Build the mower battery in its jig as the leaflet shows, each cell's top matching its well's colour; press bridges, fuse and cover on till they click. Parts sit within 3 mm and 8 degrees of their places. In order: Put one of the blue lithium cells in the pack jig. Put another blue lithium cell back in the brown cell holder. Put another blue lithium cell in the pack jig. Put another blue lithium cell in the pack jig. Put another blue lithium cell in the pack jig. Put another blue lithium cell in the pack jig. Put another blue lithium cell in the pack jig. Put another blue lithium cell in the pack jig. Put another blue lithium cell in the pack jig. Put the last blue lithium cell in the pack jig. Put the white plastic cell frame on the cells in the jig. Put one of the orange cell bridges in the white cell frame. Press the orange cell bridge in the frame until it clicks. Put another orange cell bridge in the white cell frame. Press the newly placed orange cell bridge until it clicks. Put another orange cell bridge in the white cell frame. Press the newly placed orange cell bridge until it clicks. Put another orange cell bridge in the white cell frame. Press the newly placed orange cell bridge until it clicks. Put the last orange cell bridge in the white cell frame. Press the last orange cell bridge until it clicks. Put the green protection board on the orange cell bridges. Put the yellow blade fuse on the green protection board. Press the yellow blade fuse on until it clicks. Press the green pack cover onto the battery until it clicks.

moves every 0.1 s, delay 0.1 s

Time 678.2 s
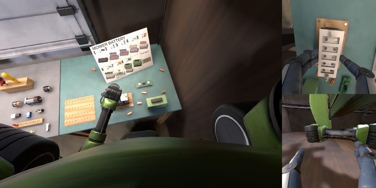C569 R561629231503401487510513401126t500425646i512574647m488574647e566614176 L464710323500600497478503597051t500534645i512467647m488467647e443652225 E493568

L500493500t500505500
L499486500i500497500m500497500
L499481500
L500482501
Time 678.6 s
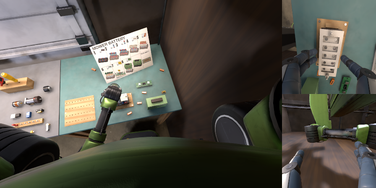C569 R561629231503401487510513401126t500425646i512574647m488574647e566614175 L464708323500600497478503597061t500539645i512461647m488461647e443652225 E493568

L500488500
hold
L500498500
hold
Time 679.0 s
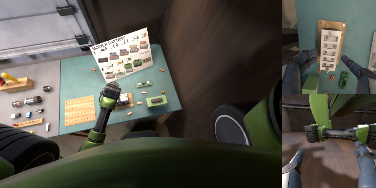C569 R561629231503401487510513401126t500425646i512574647m488574647e566614176 L464703323500600497478503597061t500540645i512461647m488461647e443652225 E493568

hold
L511499501500501500500t500492500i500508500m500508500
L524499501501503499500t500488500i500512500m500512500
L543501501502505499500t500488500i500512500m500512500
L557505499502506499500t500488500i500512500m500512500
